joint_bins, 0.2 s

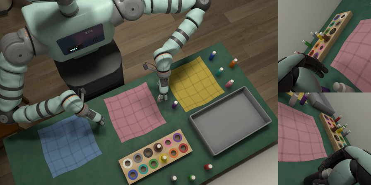R joints 30 42 -47 135 54 -95 67, 353 -83 82, 0 0 -100, 82 58 0, 18, tips 13 23 104, 18 53 106, 3 53 106. L joints 42 85 -63 140 47 -64 87, 374 246 104, 0 0 -100, -97 26 0, 46, tips 13 -10 104, 18 -68 105, 3 -69 106. Torso joints 256. Base. Camera 682 -45 1152, -32 17 -93, 45 89 1

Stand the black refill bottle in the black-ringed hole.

147 121 133 123 149 111 140 9 128 128 128 128 128 128 128 128 128 128 128 128 128 128 128 128 145 128 128 128 128 128 128 128 128 128 128 128 128 128
